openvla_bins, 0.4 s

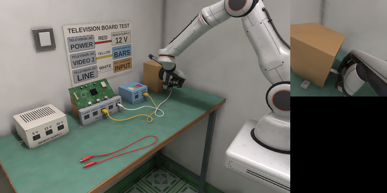R 140 -43 1261, -19 80 56, 71 -29 65, 0, tips 20 57 153, 27 77 156, 9 63 91, -14 61 80, -31 59 73. Base. Camera 508, 0 -91 -41

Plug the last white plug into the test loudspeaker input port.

127 128 129 128 128 128 15 128 115 132 125 143 132 128 127 133 128 125 135 128 127 134 128 128 128
